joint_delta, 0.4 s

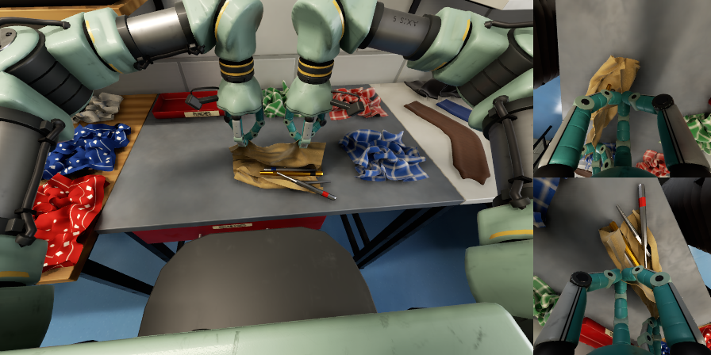R joints 103 31 -84 106 -118 123 102, 457 -121 891, -1 0 -100, -37 93 0, 0, tips 0 -7 142, 7 4 143, -6 1 142. L joints 102 15 -85 93 -119 122 84, 473 16 890, -1 1 -100, 69 72 0, 0, tips 0 8 143, 5 -5 143, -6 0 142. Torso joints 178. Base. Head -5 51. Camera 101 -7 1207, 62 -5 -78, -8 -100 0

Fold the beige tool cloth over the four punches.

R505469456353492475374521t500518488i473485477m525488479 L503459463344496482422521t500481487i476516479m525511480 B500500500
